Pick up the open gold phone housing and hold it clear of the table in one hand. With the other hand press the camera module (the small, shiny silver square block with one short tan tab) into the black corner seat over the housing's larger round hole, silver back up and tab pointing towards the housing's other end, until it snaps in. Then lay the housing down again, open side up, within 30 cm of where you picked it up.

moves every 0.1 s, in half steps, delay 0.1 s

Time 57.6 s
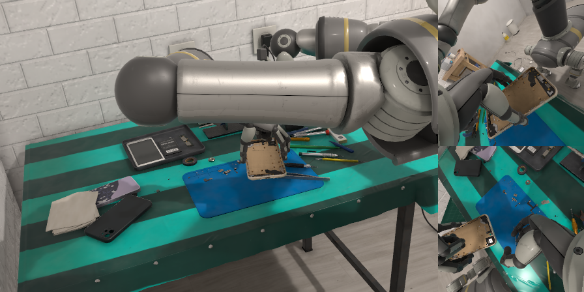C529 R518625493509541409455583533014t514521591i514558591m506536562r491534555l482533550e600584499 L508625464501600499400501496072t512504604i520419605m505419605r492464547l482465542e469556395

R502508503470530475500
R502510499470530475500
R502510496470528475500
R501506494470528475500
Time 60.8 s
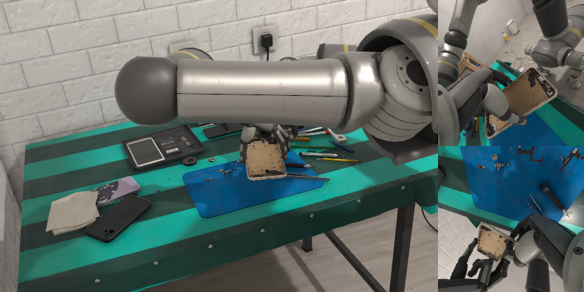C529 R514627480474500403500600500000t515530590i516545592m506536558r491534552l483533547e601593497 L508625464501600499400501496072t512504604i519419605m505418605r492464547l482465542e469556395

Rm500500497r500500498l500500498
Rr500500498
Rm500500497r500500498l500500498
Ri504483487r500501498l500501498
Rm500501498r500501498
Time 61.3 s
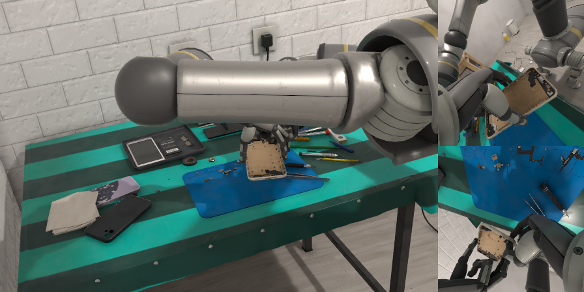C529 R514627480474500403500600500000t514530590i516545592m506536554r492534549l482534544e601593497 L508625464502600499400501496072t512504604i519419605m505418605r492464547l482465542e469556395

Rt502513492i503487490
Rt501505498i501495497m500500501r500499500l500499501
Rt500499500i501500500r500499501l500499501
Ri500501500
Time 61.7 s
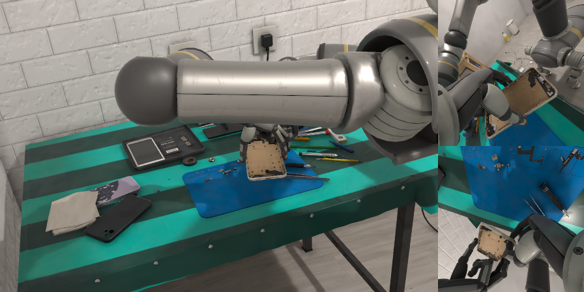C529 R514627480474500403500600500000t514530591i516546592m506537554r492534549l482533544e601593497 L508625464502600499400501496072t512504604i519419605m505418605r492464547l482465542e469556395

Rt500499500i500501500
Rt500499500i500501500
Rt500497500i500503500
Rt500493500i499509499m500500502r500500502l500500501
Rt500491500i499511499m500500505r500500503l500500503
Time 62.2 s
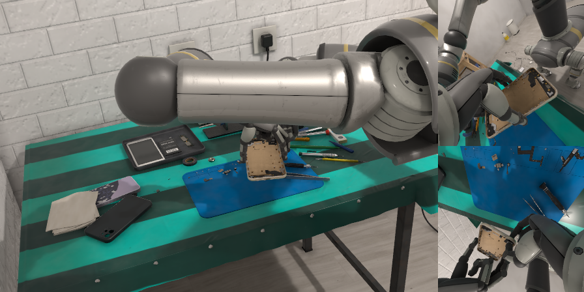C529 R514627480474500403500600500005t514526591i516550592m506537555r492534549l482533544e601593497 L508625464501600499400501496072t512504604i519419605m505418605r492464547l482465542e469556395

Rt499490500i498511499m500500505
Rt500494500m500500505
Rt500498500r500500502l501500501
R501500502m499500502l501500501
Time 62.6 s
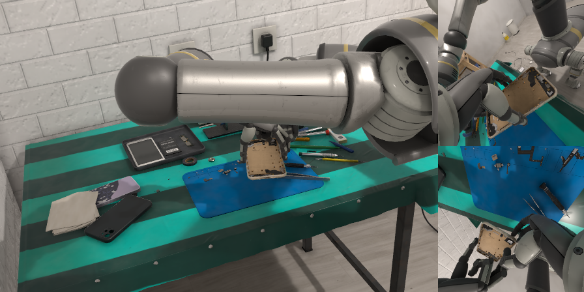C529 R514627480474500403500600500019t514517591i514560591m506536560r492534552l481533547e601593497 L508625464501600499400501496072t512504604i519419605m505418605r492464547l482465542e469556395

R505500514r500500502
R509500528m500500501r500500502l500500501
R518496539m500500501l500500501
R526492540l500500501 L497500502
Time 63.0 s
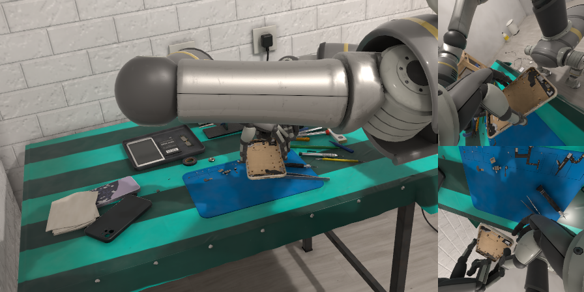C529 R516627485474500403500600500018t514518591i514561591m505536562r492533555l482533548e601593497 L508625464501600499400501496072t512504604i519419605m505418605r492464547l482465542e469556395

R534486525r500500501l500500501 L476506514t501470500m501510500
R540480501l500500501 L453514528500502500500
R537482486 L439530538
R530484479e545498522 L435544540498502501500
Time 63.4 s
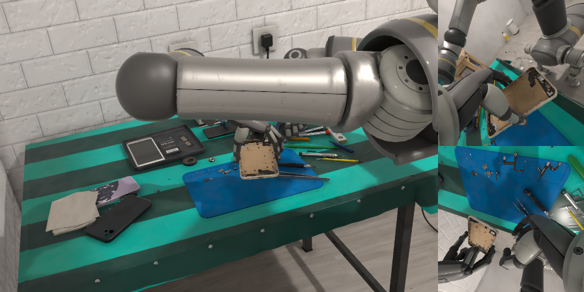C529 R523624488474500403500600500018t514518591i514561591m505536562r492533555l482533549e611593502 L501628468502600499400502496072t511504604i520419605m506418605r492464547l482465542e469555401

R517490486 L445560536498502501500
L460570526
L476572514500502500500t503470499
L487564506
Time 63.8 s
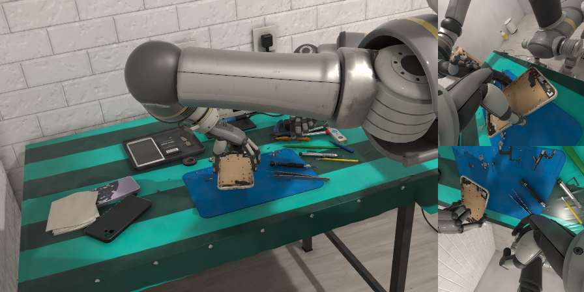C529 R526622486474500403500600500018t514518591i514561591m505536562r492533556l482533550e614592504 L491641474501600498400501498072t511504604i520419605m506418605r492464547l482465542e470558413

L495552503
L498540501
L500528500
L500518500t504470500
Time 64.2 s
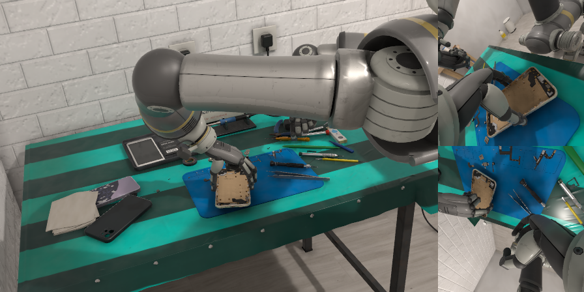C529 R526622486474500403500600500018t514518591i514561591m505536562r492533556l482533550e614592504 L490651475501600498400501498072t511503604i520419605m506418605r492464547l482465542e471562417

L500512500
L500508500
L500508500
L500506500
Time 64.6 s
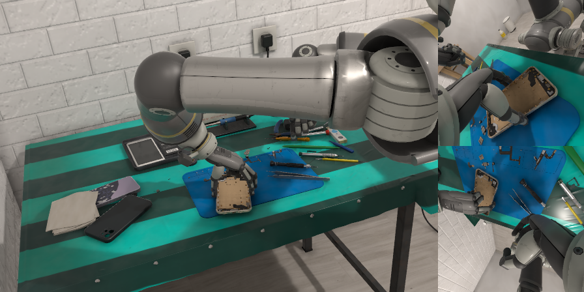C529 R526622486474500403500600500018t514518591i514561591m505536562r492533556l482533550e614592504 L490654475501600498400501498072t513504604i520419605m506418605r492464547l482465542e471563418

L500504500
L500504500498502501500
hold
hold
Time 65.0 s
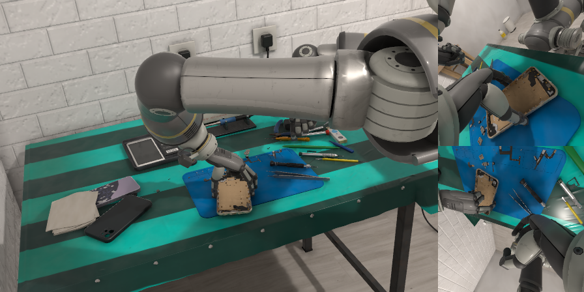C529 R526622485474500403500600500018t514518591i514561591m505536562r492533556l482533550e614592504 L490654475502600498400502499072t513504604i520419605m506419605r492464547l482465542e471563419

L499502498t501477501i499515501m499507500
Lt500492501i500505501m500502500
L500500500t500501500i500499500m501500500
L500498500m500499500
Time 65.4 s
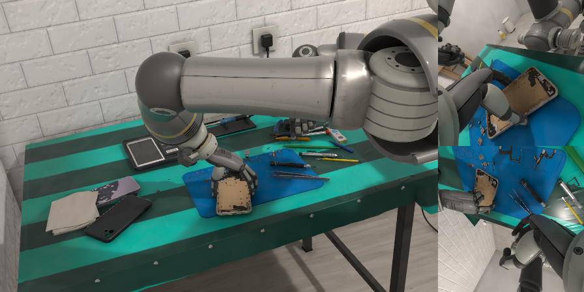C529 R526622486474500403500600500018t514518591i514561591m505536562r492533556l482533550e614592504 L490654475501600498400501499074t513505604i520419605m506418605r492464547l482465542e471563418

Li500499500m500499500
L499494498t500500501i500499500m500499500
L499484498t500502500i500497500m500497500
L499472498t500505499i500494499m500493500r500501502l500501502
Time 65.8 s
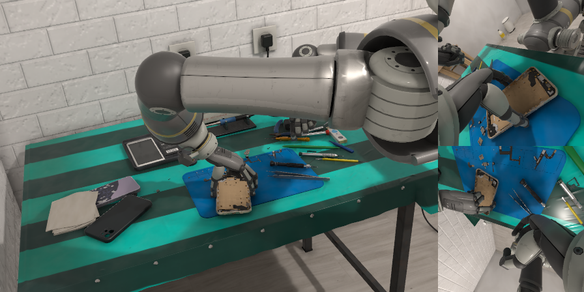C529 R526622486474500403500600500018t514518591i514561591m505536562r492533556l482533550e614592504 L490653475501600497400501499078t513507604i520416605m506416605r492464547l482465542e471562418

L497458495t500504499r500501503
L494450492m499496500r500503504l501502505
L491444487r500501505l500501503
L487444482
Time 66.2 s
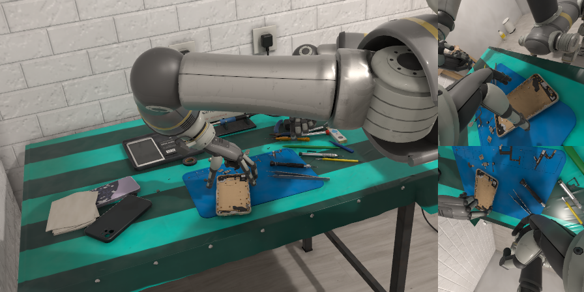C529 R526622486474500403500600500018t514518591i514561591m505536562r492533556l482533550e614592504 L489642473501600498400501499081t513511603i520411604m505410605r492467551l482467547e470559412

L483450480r500500502l500500501
L485456481r500500502l500500501
L486464483
L489472484r500500502l500500501
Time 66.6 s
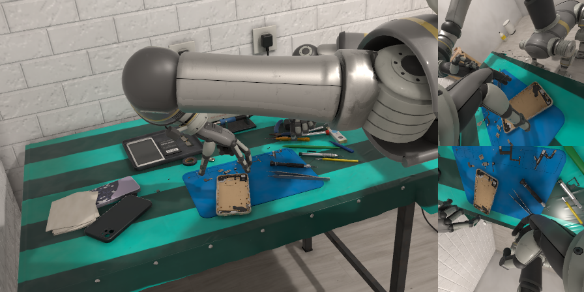C529 R526622486474500403500600500018t514518591i514561591m505536562r492533556l482533550e614592504 L486634470501600498400501499081t513511603i520411604m505410605r492466554l482467548e469557404

L493484490l501501502
hold
Ll500500501
Ll500500501
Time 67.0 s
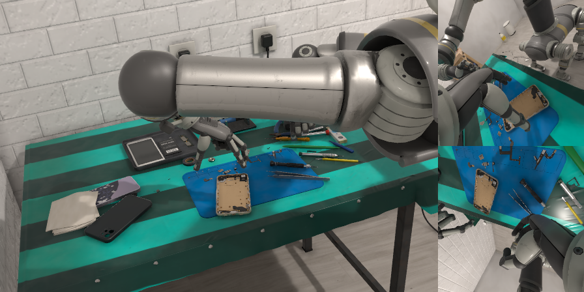C529 R526622486474500403500600500018t514518591i514561591m505536562r492533556l482533550e614592504 L485631468501600497400501499081t513511603i520411604m505410605r492466555l482467549e469557402

hold
hold
hold
hold
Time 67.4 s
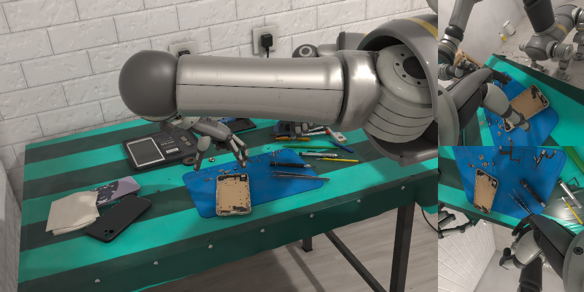C529 R526622486474500403500600500018t514518591i514561591m505536562r492533556l482533550e614592504 L485631468501600497400501499081t513511603i520411604m505410605r492466555l482467550e469557402

hold
hold
hold
hold
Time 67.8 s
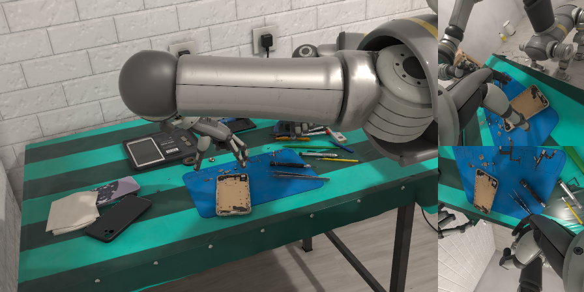C529 R526622486474500403500600500018t514518591i514561591m505536562r492533556l482533550e614592504 L485631468501600497400501499081t513511603i520411604m505410605r492466555l482467550e469557402

done
